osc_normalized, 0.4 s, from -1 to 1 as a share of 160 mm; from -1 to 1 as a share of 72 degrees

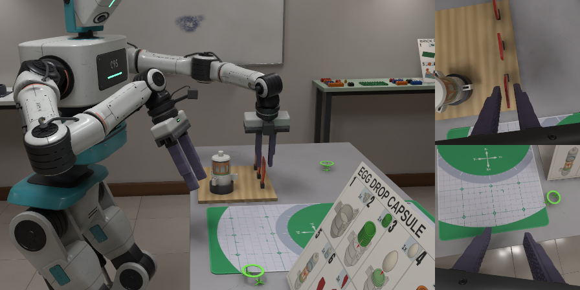R 439 -225 167, 42 -1 -91, -3 -100 0, 60. L 569 106 108, -7 27 -96, 97 25 1, 24. Base. Camera 715 -1294 589, -20 94 -29, 98 20 -1

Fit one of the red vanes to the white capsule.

[0.000, 0.000, 0.000, 0.000, 0.000, 0.000, 0.07, 0.002, 0.004, 0.000, 0.000, 0.000, 0.000, 1.00, 0.000, 0.000, 0.000]
